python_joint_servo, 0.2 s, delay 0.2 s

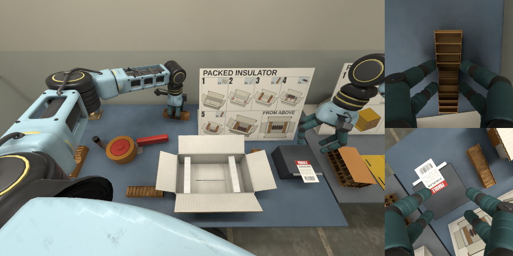R joints 95 43 -94 85 103 -100 -40, 485 -223 999, -24 0 -97, 14 99 -3, 46, tips 19 -31 131, 19 31 131, -19 31 131, -19 -31 131. L joints 75 45 -91 77 80 -79 -134, 540 287 854, -1 6 -100, 98 22 0, 28, tips 18 21 131, 19 -23 131, -19 -23 131, -19 22 131. Torso joints 713. Base. Head 23 54. Camera 121 28 1403, 54 22 -81, 38 -92 0
right.servo_j([1.650, 0.756, -1.641, 1.483, 1.792, -1.739, -0.692])
right.gripper.move(0.046)
right.move_thumb(0.019, -0.031, 0.131)
right.move_index(0.019, 0.031, 0.131)
right.move_middle(-0.019, 0.031, 0.131)
right.move_ring(-0.019, -0.031, 0.131)
left.servo_j([1.315, 0.791, -1.580, 1.346, 1.391, -1.381, -2.339])
left.gripper.move(0.028)
left.move_thumb(0.018, 0.021, 0.131)
left.move_index(0.019, -0.023, 0.131)
left.move_middle(-0.019, -0.023, 0.131)
left.move_ring(-0.019, 0.022, 0.131)
torso.move(0.713)
base.move(0.000, 0.000, 0.000)
head.move(0.394, 0.946)

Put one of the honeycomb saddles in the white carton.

right.move_ring(-0.019, -0.031, 0.132)
left.servo_j([1.331, 0.802, -1.572, 1.364, 1.398, -1.402, -2.336])
left.gripper.move(0.010)
left.move_thumb(0.018, 0.013, 0.129)
left.move_index(0.019, -0.012, 0.128)
left.move_middle(-0.019, -0.014, 0.128)
left.move_ring(-0.019, 0.014, 0.129)
